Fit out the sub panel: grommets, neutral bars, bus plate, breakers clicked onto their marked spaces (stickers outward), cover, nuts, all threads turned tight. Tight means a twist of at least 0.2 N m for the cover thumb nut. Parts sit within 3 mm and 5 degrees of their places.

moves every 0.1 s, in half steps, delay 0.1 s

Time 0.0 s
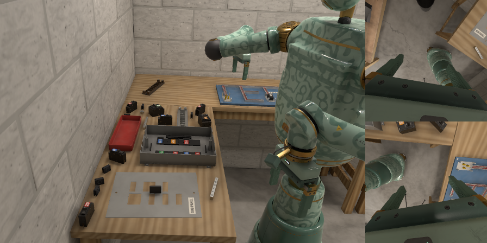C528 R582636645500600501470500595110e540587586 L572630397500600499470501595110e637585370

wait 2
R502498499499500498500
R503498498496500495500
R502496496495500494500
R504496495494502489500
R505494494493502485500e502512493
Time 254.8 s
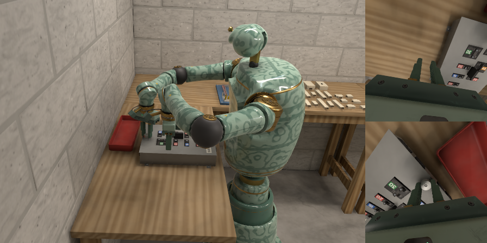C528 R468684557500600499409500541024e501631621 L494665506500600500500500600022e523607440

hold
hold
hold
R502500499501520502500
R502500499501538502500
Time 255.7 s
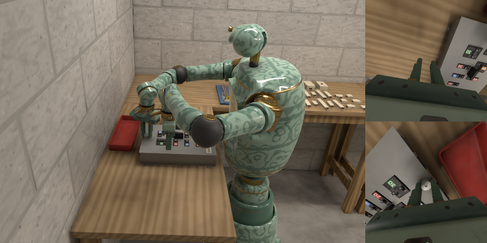C528 R468684556499600500408499540024e501630621 L494665506500600500500500600022e523607440

hold
R501500502500504500511
hold
hold
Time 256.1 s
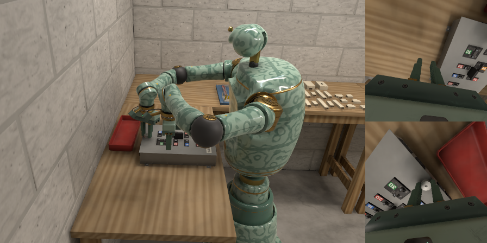C528 R468684556499600500410499544035e501630621 L494665506500600500500500600022e523607440

hold
hold
R502498499
R502492499
R503472500
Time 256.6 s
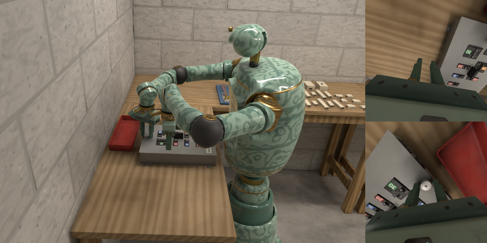C528 R468684556499600500411499545035e501630621 L494665506500600500500500600022e523607440

R501448502500496500500
R503430508500476500500
R504428515500456500500
R505452519500438500500
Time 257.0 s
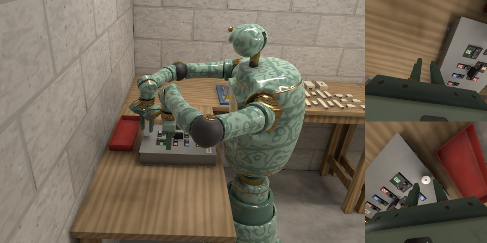C528 R468674557499600500407499538035e500624622 L494665506500600500500500600022e523607440

R504484522502428499500
R503498523502424499500
R504498525500422500500
R506498524500422500500
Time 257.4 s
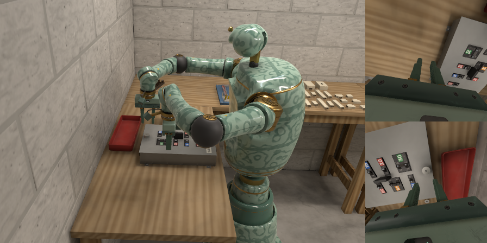C528 R469668562500600500401500487035e501617627 L494665506500600500500500600022e523607440

R506498524500422500500
R506498524501422502500
R504498525501424502500
R504498525500424500500
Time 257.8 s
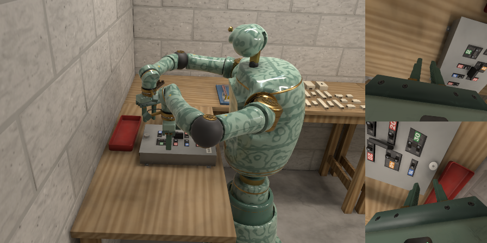C528 R470668567499600500425500434035e502613632 L494665506500600500500500600022e523607440

R504498525500422500500
R506498524501422502500
R506498524501422502500
R506498524502424499500
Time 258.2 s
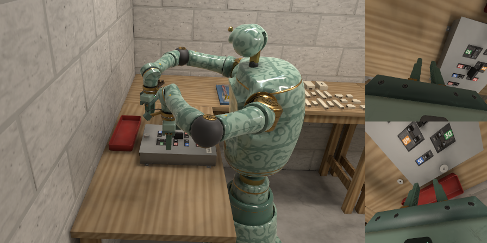C528 R471668572499600500475500403035e504610637 L494665506500600500500500600022e523607440

R504498525502424499500
R504498525500422500500
R504498525501422502500
R506498524501422502500
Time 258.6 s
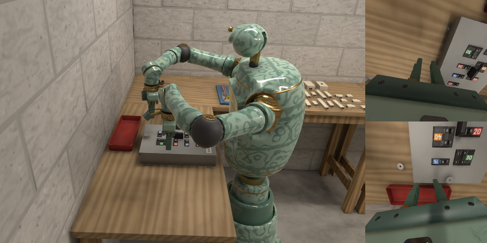C528 R471668578500600500533500405035e505607642 L494665506500600500500500600022e523607440

R506498524500422500500
R504496522500424500500
R504498525500422500500
R504498525501422502500
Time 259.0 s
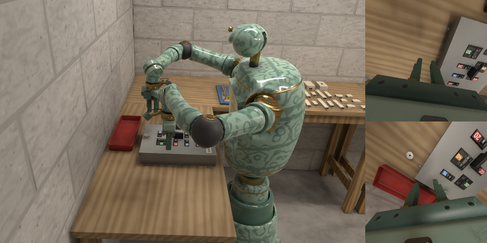C528 R472668583500600500580500439035e508604646 L494665506500600500500500600022e523607440

R506498524501422502500
R506498524503422500500
R504498525503424500500
R504498525500424500500
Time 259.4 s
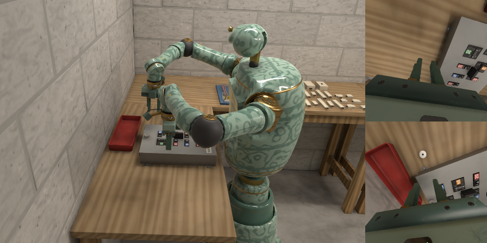C528 R473667588499600500600501494035e510602650 L494665506500600500500500600022e523607440

R506498524500422500500
R504498525503422500500
R506498524503422500500
R506498524500422500500
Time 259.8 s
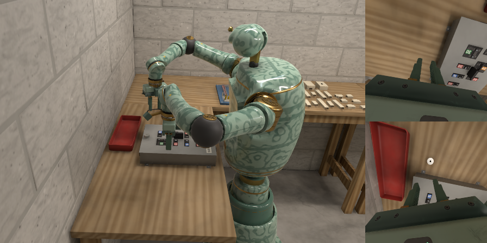C528 R474667593499600500586501551035e513600654 L494665506500600500500500600022e523607440

R504498525500422500500
R504500525503422500500
R506500524503424500500
R505500519500432500500
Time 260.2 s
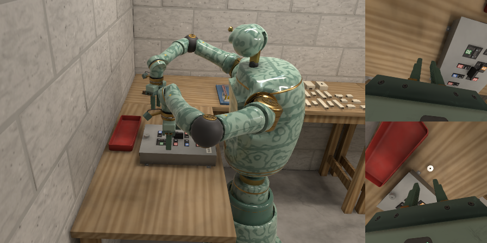C528 R475667599499600500543500590035e516598658 L494665506500600500500500600022e523607440

R503506518500442500500
R501524512502464499500
R502538506502484499500
R501532502
